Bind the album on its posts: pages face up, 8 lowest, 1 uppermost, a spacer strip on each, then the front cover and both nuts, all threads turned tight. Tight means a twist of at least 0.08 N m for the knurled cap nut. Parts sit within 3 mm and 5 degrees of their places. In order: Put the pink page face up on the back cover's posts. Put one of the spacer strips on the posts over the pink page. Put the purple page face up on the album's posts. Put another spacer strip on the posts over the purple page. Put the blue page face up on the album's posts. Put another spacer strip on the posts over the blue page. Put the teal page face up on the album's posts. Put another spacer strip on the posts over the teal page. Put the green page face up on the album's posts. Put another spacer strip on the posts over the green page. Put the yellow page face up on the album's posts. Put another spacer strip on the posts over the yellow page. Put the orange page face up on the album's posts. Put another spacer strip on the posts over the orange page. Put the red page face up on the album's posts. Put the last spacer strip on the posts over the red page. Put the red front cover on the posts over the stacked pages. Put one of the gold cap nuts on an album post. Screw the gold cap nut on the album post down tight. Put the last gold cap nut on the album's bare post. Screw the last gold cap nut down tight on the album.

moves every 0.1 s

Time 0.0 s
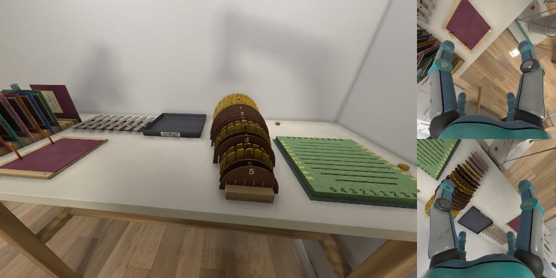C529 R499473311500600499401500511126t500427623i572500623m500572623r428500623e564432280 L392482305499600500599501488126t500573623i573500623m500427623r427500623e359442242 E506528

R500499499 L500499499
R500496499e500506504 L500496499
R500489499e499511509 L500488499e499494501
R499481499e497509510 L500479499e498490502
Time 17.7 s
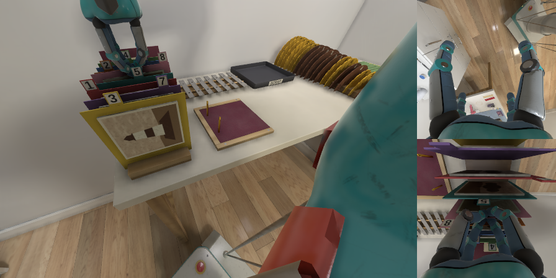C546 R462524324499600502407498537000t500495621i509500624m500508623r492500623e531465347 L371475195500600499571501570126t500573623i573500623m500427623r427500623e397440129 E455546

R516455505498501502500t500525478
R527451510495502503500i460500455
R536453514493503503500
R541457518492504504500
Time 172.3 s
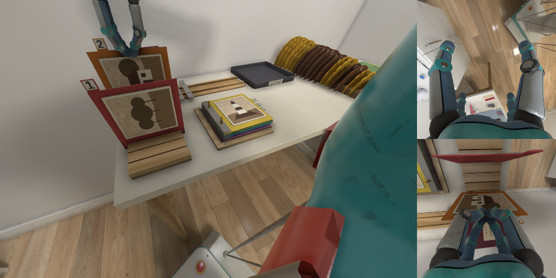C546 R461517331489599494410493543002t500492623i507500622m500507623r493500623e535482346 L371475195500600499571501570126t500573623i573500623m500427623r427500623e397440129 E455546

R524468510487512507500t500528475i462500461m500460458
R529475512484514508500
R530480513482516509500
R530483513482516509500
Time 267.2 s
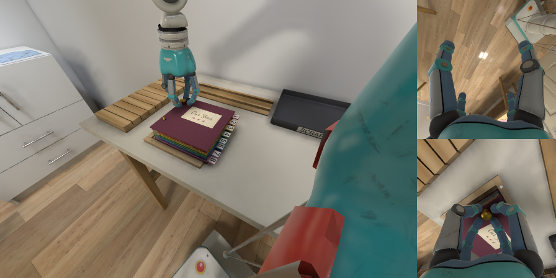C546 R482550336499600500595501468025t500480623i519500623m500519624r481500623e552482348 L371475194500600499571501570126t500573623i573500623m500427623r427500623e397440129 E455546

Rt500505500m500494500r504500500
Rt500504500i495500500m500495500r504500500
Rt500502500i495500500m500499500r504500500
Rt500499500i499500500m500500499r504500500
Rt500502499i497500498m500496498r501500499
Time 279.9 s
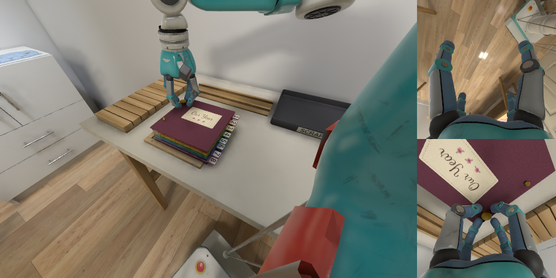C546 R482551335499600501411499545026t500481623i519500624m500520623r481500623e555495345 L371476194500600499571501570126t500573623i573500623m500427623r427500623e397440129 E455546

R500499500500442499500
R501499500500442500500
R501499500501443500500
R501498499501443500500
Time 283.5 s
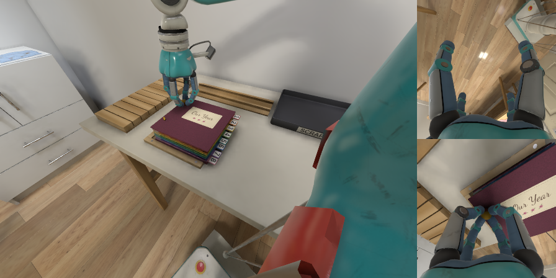C546 R482551335499600501463500407013t500486623i513500623m500512623r487500623e553488347 L371475194500600499571501570126t500573623i573500623m500427623r427500623e397440129 E455546

R500499499499558501500
R500499499500558501500i485499493m501487493r513499493e501507498
R500499499500558500500t500511494i484499492m501486492r514499492
R500499499499558500500t500512494i483499491m501484491r516499491
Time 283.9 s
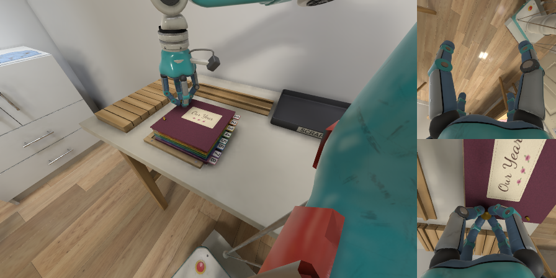C546 R482551336499600501405500469012t500486623i513500623m500512623r487500623e554491346 L371475194500600499571501570126t500573623i573500623m500427623r427500623e397440129 E455546

R500499499499558501500t500514493i481499489m501483490r518499489
R501499499500558501500t500514492i480499488m501482489r519499488
R500499499500558501500i480499489m501482489r519499489
R500498499499556500500i480499489m501481489r519499489
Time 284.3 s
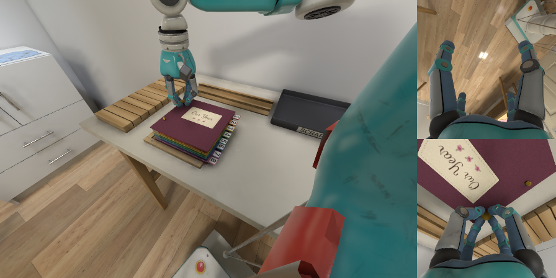C546 R482551336499600501416499554012t500487623i512500623m500512623r488500623e555496344 L371475194500600499571501570126t500573623i573500623m500427623r427500623e397440129 E455546

R500498499499544500500t500513493i480499489m501481489r519499489
R500499499500532501500i480499489m501481489r519499489e500504498
R500498499500526501500i481499489m501481489r519499489
R500498499500525500500i481499489m501481489r519499489
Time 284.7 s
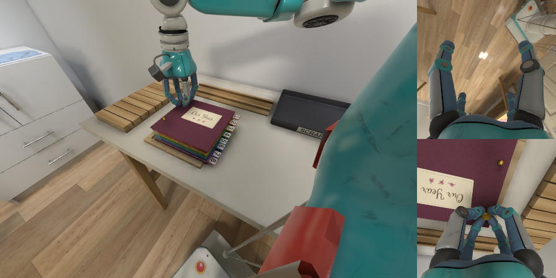C546 R482551336499600500456500590012t500487623i512500623m500512623r488500623e555499343 L371475195500600499571501570126t500573623i573500623m500427623r427500623e397440129 E455546

R500499499500525500500i480499488m501481488r519499488
R500498499500525500500i480499488m501481488r519499488
R500498498500524500500i481499489r519499489
R500498499500523500500
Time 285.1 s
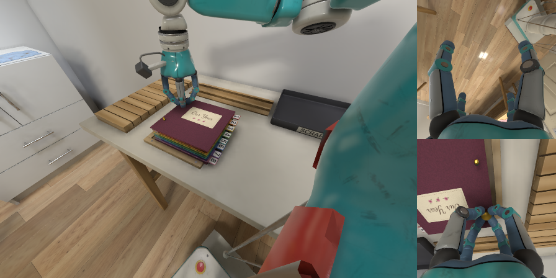C546 R482551336500600500492500600012t500487623i512500623m500512623r488500623e555502342 L371475194500600499571501570126t500573623i573500623m500427623r427500623e397440129 E455546

R499498499500518501500
R501498499500500500500
R501498499
hold
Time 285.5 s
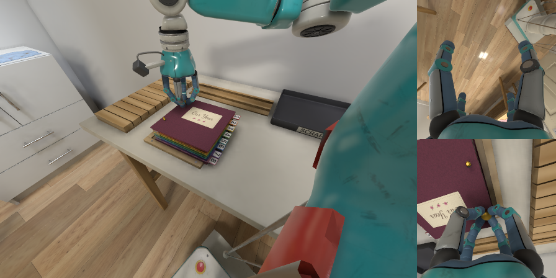C546 R482551336500600500501500600012t500487623i512500623m500512623r488500623e555502341 L371475194500600499571501570126t500573623i573500623m500427623r427500623e397440129 E455546

hold
hold
hold
R500498499500504500500
R500498499500508500500
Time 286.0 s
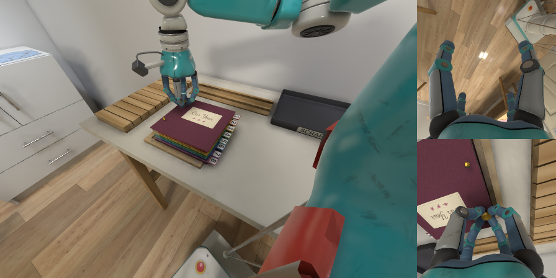C546 R482551336500600500504500600012t500487623i512500623m500512623r488500623e555503341 L371475194500600499571501570126t500573623i573500623m500427623r427500623e397440129 E455546

R500498499500509500500
R500498499500508500500
R500498499500505500500
hold
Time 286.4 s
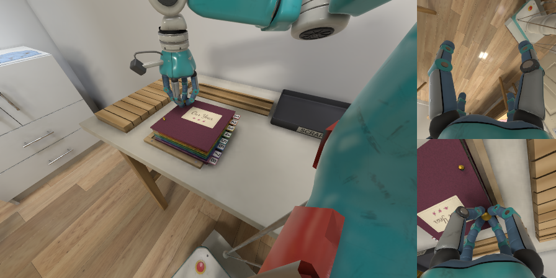C546 R482551336500600500513500599012t500487623i512500623m500512623r488500623e555503341 L371475194500600499571501570126t500573623i573500623m500427623r427500623e397440129 E455546

R500498499500501500500
hold
Rt500509495i485499492m500485492r515499492
Rt500503499i495500498m500495498r505500498
Rt500499500i501500500m500501500r499500500
Rt500498500i502500500m500502500r498500500
Rt500497500i503500500m500503500r497500500
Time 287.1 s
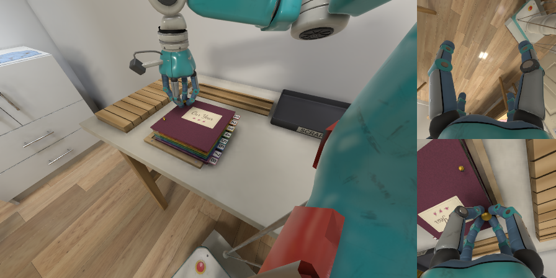C546 R482551335500600500514500599016t500485623i514500623m500515624r485500623e554503341 L371476194500600499571501570126t500573623i573500623m500427623r427500623e397440129 E455546

R501499500t500496499i504500499m500503499r497500499
Rt500495500i507500500m500507500r494500500
Rt500496500m500506500r495500500
Rm500504500
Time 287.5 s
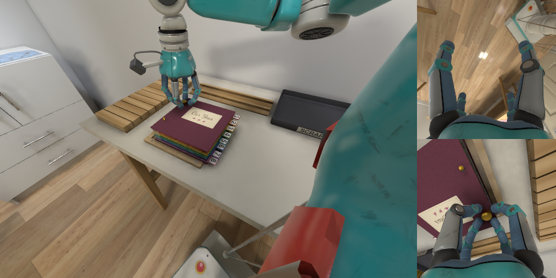C546 R482551336500600500514500599027t500480623i520500623m500520623r480500623e554503341 L371475194500600499571501570126t500573623i573500623m500427623r427500623e397440129 E455546

Rt500498500
hold
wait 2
R500497500
hold
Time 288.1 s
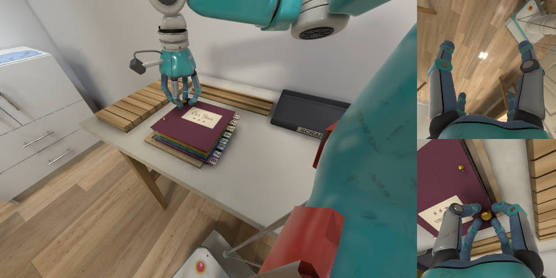C546 R482551336500600500514500599029t500479623i521500623m500521623r479500623e554503341 L371475194500600499571501570126t500573623i573500623m500427623r427500623e397440129 E455546

R501495499
R501494499
hold
hold
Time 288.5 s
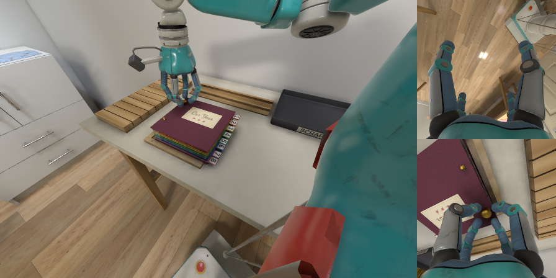C546 R482549336500600500514500599029t500479623i521500623m500521623r479500623e554503341 L371475194500600499571501570126t500573623i573500623m500427623r427500623e397440129 E455546

hold
R500487499t500495500i505500500m500506500r495500500
R500477499500497500500
R501475500500489500500r495500500
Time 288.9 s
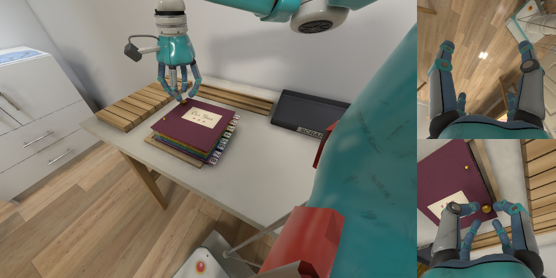C546 R482543335500600500510500599038t500474623i525500623m500525623r475500623e554501342 L371476194500600499571501570126t500573623i573500623m500427623r427500623e397440129 E455546

R501478500500481500500m500502500
R501480500501477500500
R500481499501476500500
R500481499500476500500e499477508
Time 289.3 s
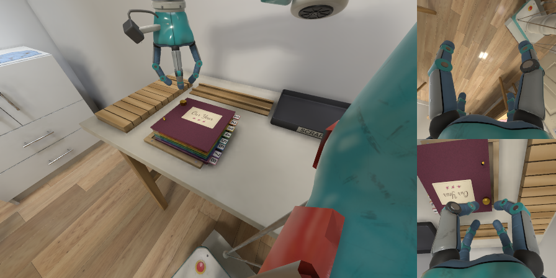C546 R482535335499600501476499597040t500474623i526500624m500526623r473500623e553495345 L371476194500600499571501570126t500573623i573500623m500427623r427500623e397440129 E455546

R500481500500475500500e500474509
R501481500500475500500e500481506
R501482499500476500500
R500483499500476500500
